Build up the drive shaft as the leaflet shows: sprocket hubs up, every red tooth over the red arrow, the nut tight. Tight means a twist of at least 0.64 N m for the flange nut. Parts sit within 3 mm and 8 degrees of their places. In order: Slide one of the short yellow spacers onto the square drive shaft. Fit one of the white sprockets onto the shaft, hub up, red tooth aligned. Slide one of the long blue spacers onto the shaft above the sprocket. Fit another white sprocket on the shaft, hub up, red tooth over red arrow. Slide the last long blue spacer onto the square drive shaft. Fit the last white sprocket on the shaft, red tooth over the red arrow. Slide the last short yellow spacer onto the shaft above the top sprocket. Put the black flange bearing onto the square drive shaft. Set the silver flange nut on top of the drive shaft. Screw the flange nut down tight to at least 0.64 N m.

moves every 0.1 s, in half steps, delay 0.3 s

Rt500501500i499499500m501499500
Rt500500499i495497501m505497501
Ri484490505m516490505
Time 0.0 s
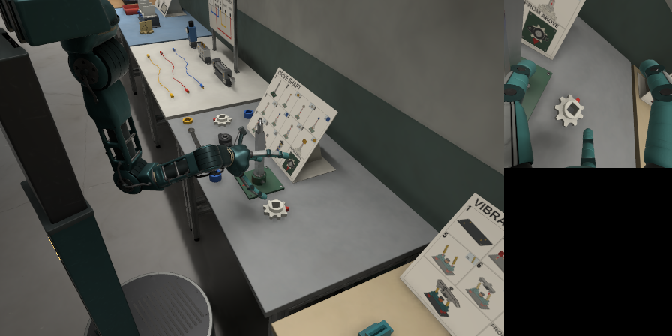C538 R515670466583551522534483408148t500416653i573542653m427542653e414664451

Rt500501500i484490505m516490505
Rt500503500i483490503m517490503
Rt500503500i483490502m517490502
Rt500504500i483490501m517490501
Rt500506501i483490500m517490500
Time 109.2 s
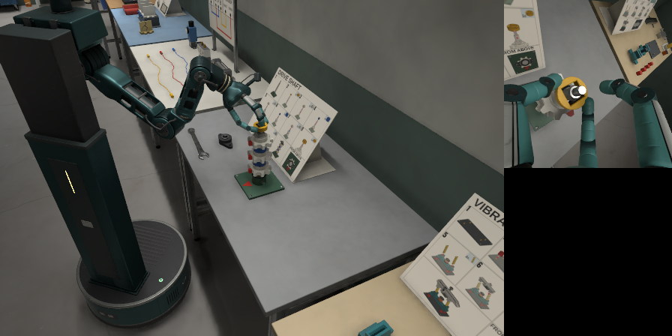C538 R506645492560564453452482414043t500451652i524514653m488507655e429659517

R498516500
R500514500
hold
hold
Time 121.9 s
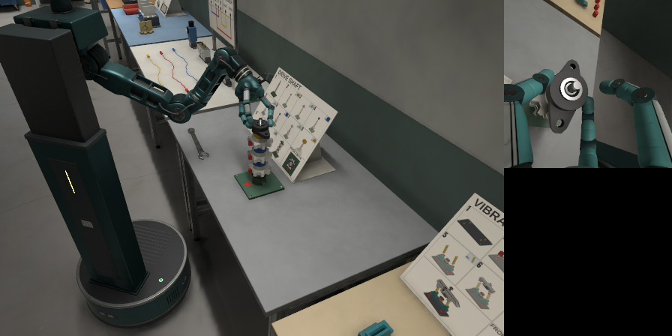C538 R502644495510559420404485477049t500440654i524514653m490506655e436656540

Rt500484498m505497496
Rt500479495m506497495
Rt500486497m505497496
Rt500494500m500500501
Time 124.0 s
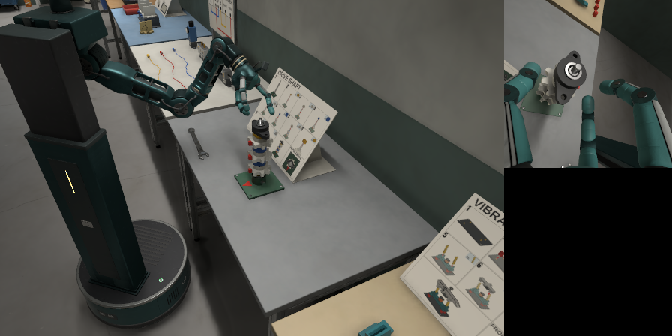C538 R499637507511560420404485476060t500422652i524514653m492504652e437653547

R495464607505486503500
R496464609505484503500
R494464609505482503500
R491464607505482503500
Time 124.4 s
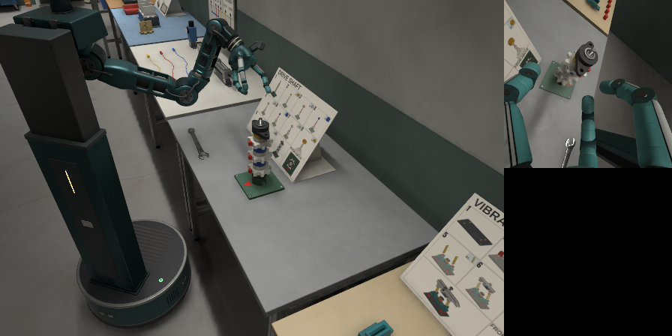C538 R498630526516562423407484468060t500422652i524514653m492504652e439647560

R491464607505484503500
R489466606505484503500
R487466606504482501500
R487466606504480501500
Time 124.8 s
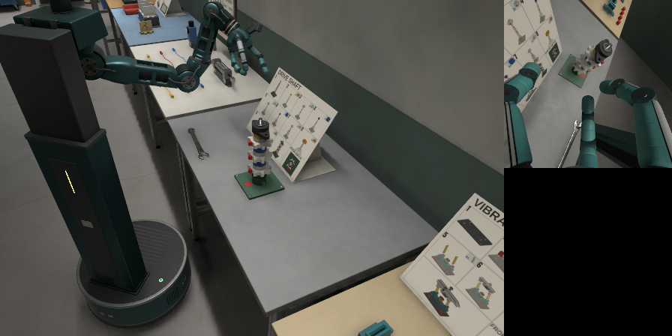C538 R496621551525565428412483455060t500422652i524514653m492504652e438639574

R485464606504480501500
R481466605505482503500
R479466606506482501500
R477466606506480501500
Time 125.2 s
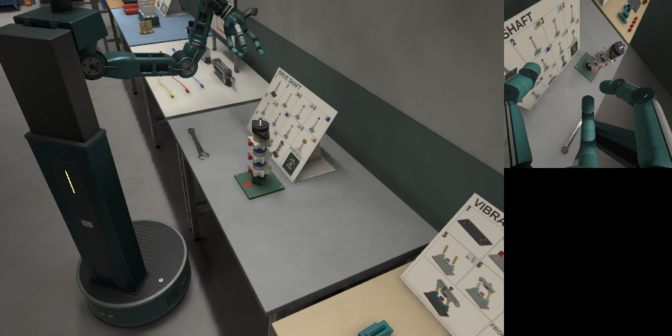C538 R494614574533567434419483443060t500422652i524514653m492504652e434630587

R476466604504480501500
R477470596504480501500
R478474581504482501500
R484482558502488502500
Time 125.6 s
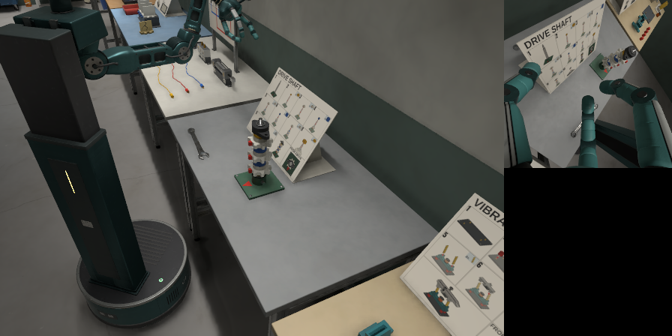C538 R490607597540570441428484432060t500422652i524514653m492504652e428621598

R490488534502492500500
R497496515
hold
hold
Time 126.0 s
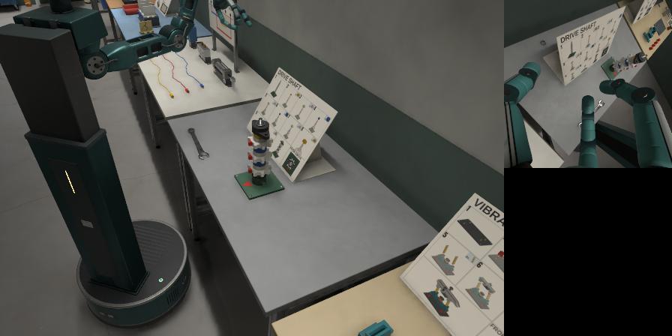C538 R486602614546572448437485424060t500422652i524514653m492504652e422612605

hold
hold
hold
R502500500
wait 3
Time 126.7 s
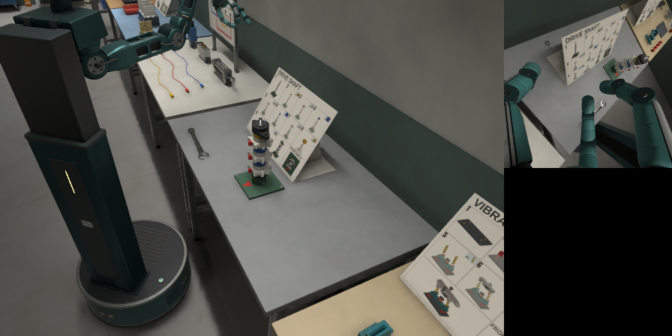C538 R485601616547572449438486423060t500422652i524514653m492504652e421612606

Rt500521503
Rt500528504
Rt500528502
Rt500521498
Rt500515497
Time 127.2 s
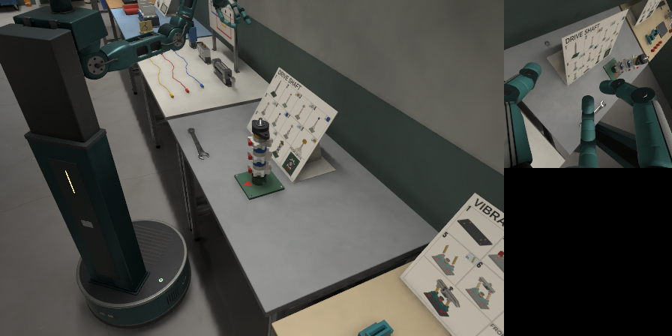C538 R486601616547572449438486423056t500427653i524514653m492504652e422612605

hold
hold
Rt500501499
hold
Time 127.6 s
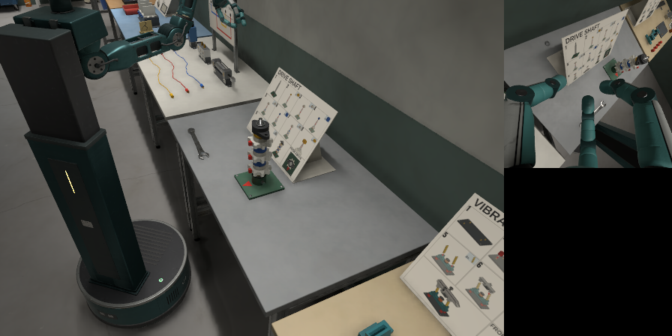C538 R486601616547572449438486423035t500459654i524514653m492504652e422612606

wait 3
B500500497
B500500490
B500500482
B501500475
R502500498 B500500469
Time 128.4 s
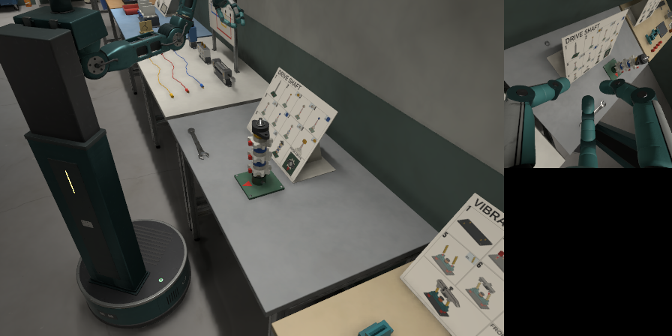C538 R486601616547572449438486423032t500463652i524514653m492504652e422612605

R501500498 B500500463
B500500456
B500500449
R501500497 B499500444
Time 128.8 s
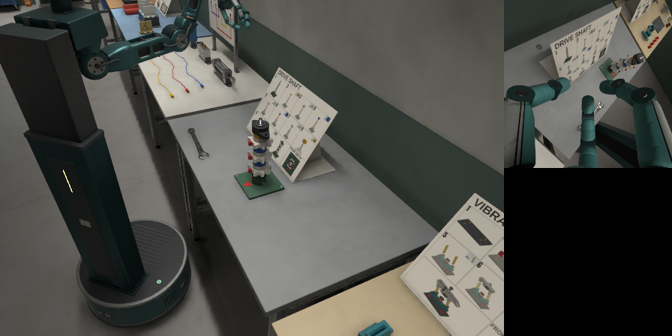C538 R491601609544572446434486427032t500463652i524514653m492504652e427612601

B499500439
B499500433
B499500429
B499500425
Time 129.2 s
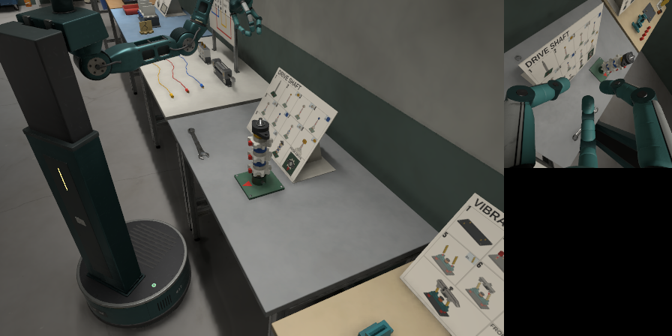C538 R501601590537572441425486436032t500463652i524514653m492504652e437612590

B500500422
R499500498 B499500419
B499500417
B499500414
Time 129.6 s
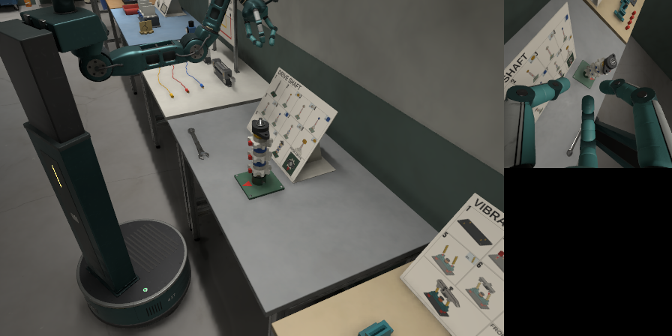C538 R511601556522572434412486454032t500463652i524514653m492504652e449612572

R500498497500502500500 B499500413
B499500412
R500500500 B499500412
B499499412
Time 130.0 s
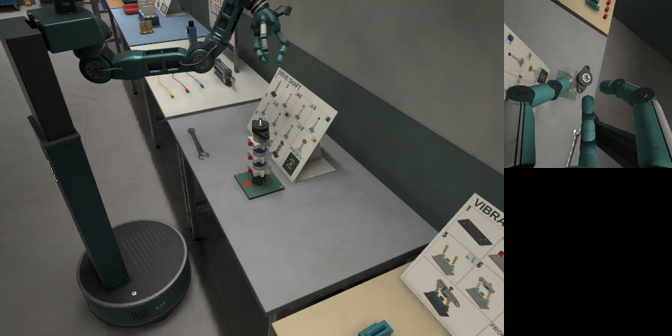C538 R514601517506572431404486477032t500463652i524514653m492504652e457612548

B499499414
B499499415
B499499418
B499499421
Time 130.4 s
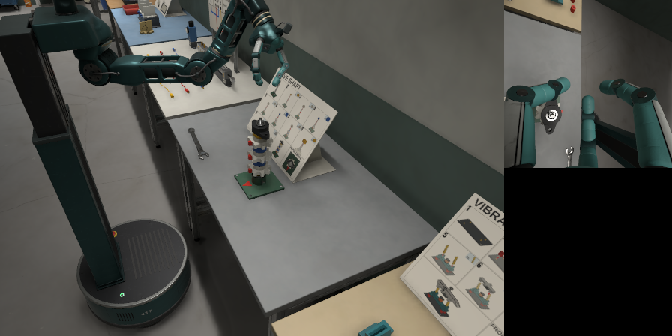C538 R509601482490572431401486500032t500463652i524514653m492504652e460612522

B499499424
B499499428
R500500502 B499499433
B499499437
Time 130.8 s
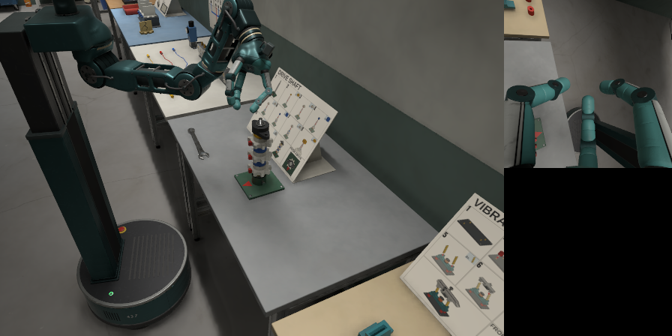C538 R491601442471572437405486527032t500463652i524514653m492504652e456612497

B499499443
R502498502 B499499448
B499499454
R500498502500498500500 B499499461
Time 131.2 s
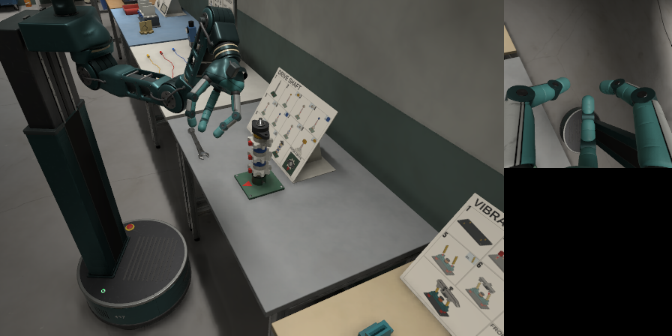C538 R474601420461572443411486543032t500463652i524514653m492504652e449612478

R500500502 B499499467
B499499474
R502500502 B499499481
B499499488
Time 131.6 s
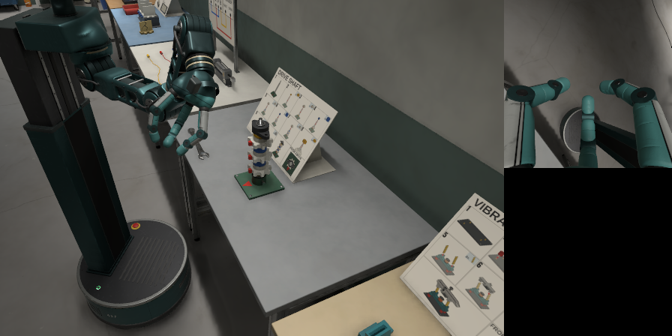C538 R456601402452572450419486556032t500463652i524514653m492504652e441612466

R503500504 B500499495
B507499499
B519499501
B533499506
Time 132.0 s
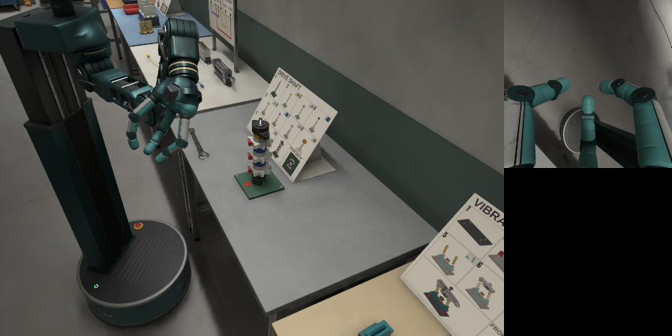C538 R449601397449572452422486561032t500463652i524514653m492504652e437612461

B545500513
B555501515
B561501513
B565501511
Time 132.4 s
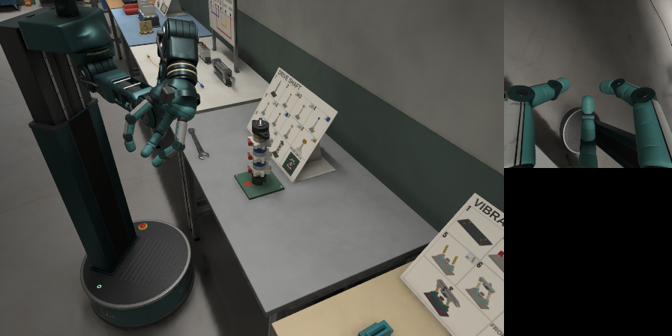C538 R448601394449572454424486563032t500463652i524514653m492504652e442612457

B565502509
B562502509
B556502506
B546502504
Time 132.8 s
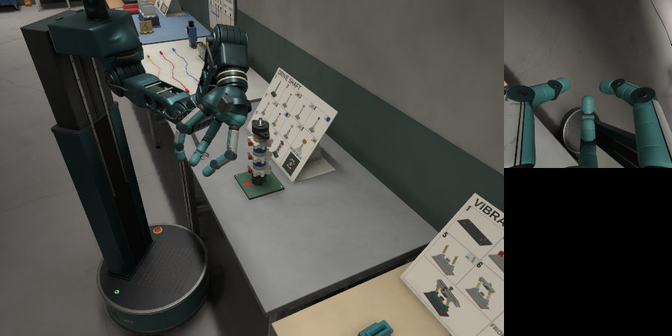C538 R473601388449572453423486562032t500463652i524514653m492504652e466612451

B534502503
B521502502
R490494502 B508502501
B501502504
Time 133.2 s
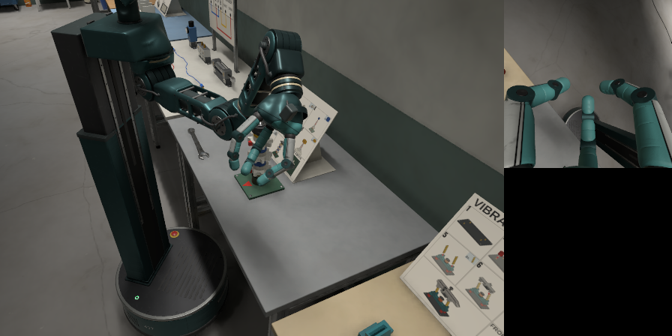C538 R502602381449572453423485562032t500463652i524514653m492504652e490612445

B498502509
B499502518
B500502526
R506502501 B501502534
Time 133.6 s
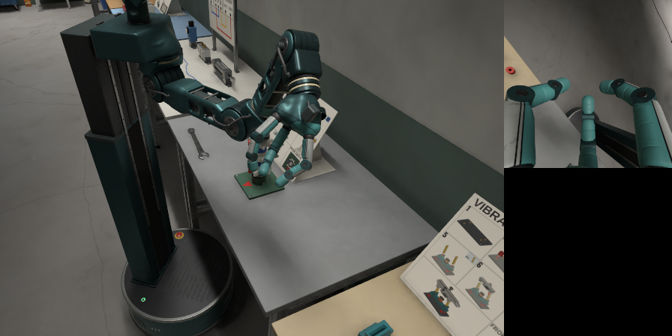C538 R508601381449572452422485561032t500463652i524514653m492504652e496612445

B501502540
R500500504 B500502547
B500502554
B500502560
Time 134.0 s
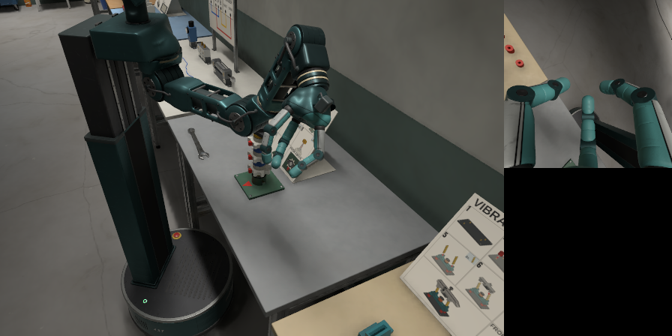C538 R514601386453572449418486556032t500463652i524514653m492504652e500612451

B500502565
B500502569
R502500502 B500502574
B499502578
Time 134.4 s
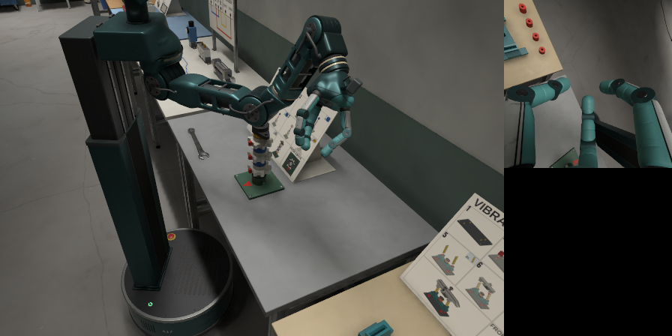C538 R534601405462572442410486542032t500463652i524514653m492504652e508612465

R500498502 B499502581
B499502584
B500502586
B499502586
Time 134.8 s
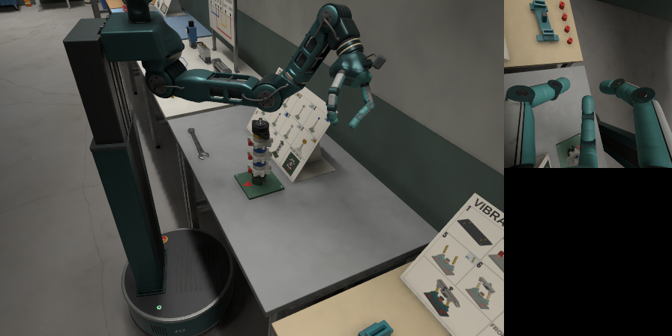C538 R551601429473572436404485525032t500463652i524514653m492504652e516612486

B499502587
B499502587
B499502587
B499503585
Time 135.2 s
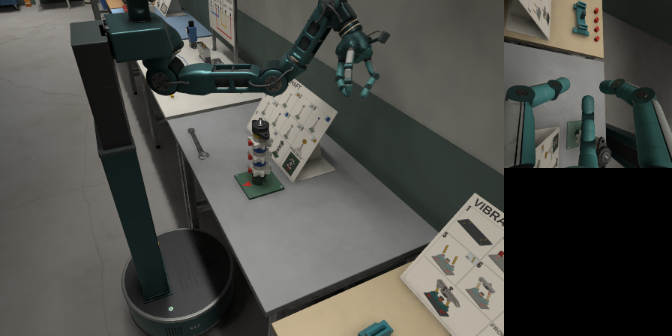C538 R568601470491572431401485497032t500463652i524514653m492504652e519612512

R500500500 B499503583
B499503580
B499503576
B499503573
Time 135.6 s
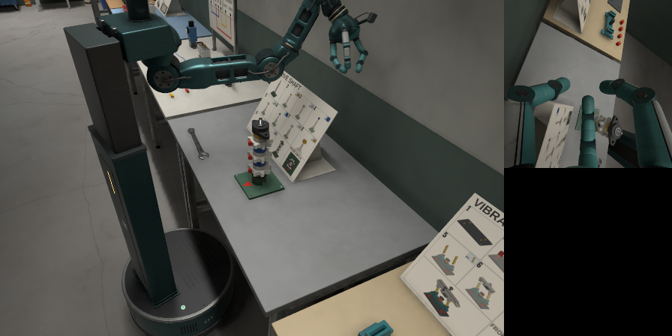C538 R573601505507572431404485476032t500463652i524514653m492504652e515612538

B499503568
B499503563
R501500497 B500503558
B500503552
